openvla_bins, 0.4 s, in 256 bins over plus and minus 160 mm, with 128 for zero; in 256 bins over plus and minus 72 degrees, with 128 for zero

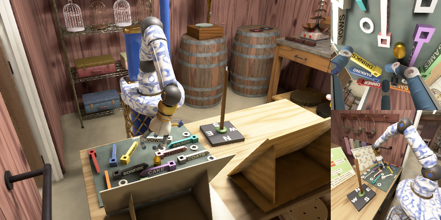R -50 150 1053, -28 81 52, -11 51 -85, 66, tips 0 -77 147, 5 3 145, -35 20 147. Base. Camera 731, -4 -88 -48

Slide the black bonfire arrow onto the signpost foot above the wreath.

64 159 98 127 93 103 117 128 128 128 128 128 128 128 128 128 128 128 128
